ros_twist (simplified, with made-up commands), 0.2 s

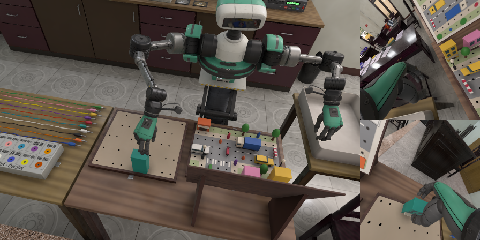R 649 -288 987, 0 -1 -100, 98 -19 0, 55, tips 15 12 124, 24 82 125, 7 82 125, -10 40 66, -21 39 60. L 458 418 1024, 0 0 -100, -99 -17 0, 25, tips 15 -27 124, 24 -67 125, 7 -67 125, -10 -40 66, -22 -39 60. Base. Camera 1218 -101 1790, -68 -8 -73, -17 98 5

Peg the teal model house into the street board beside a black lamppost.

right_twist: {linear: {x: 0.051, y: -0.109, z: -0.041}, angular: {x: 0.01, y: 0.00, z: 0.52}}
right_gripper: {position: 0.055}
right_thumb: {thumb_x: 0.000, thumb_y: 0.000, thumb_z: 0.000}
right_index: {index_x: 0.000, index_y: 0.000, index_z: 0.000}
right_middle: {middle_x: 0.000, middle_y: 0.000, middle_z: 0.000}
right_ring: {ring_x: 0.000, ring_y: 0.000, ring_z: 0.000}
right_little: {little_x: 0.000, little_y: 0.000, little_z: 0.000}
left_twist: {linear: {x: 0.000, y: 0.000, z: 0.000}, angular: {x: 0.00, y: 0.00, z: 0.00}}
left_gripper: {position: 0.026}
left_thumb: {thumb_x: 0.000, thumb_y: 0.000, thumb_z: 0.000}
left_index: {index_x: 0.000, index_y: 0.000, index_z: 0.000}
left_middle: {middle_x: 0.000, middle_y: 0.000, middle_z: 0.000}
left_ring: {ring_x: 0.000, ring_y: 0.000, ring_z: 0.000}
left_little: {little_x: 0.000, little_y: 0.000, little_z: 0.000}
cmd_vel: {linear: {x: 0.000, y: 0.000}, angular: {z: 0.00}}
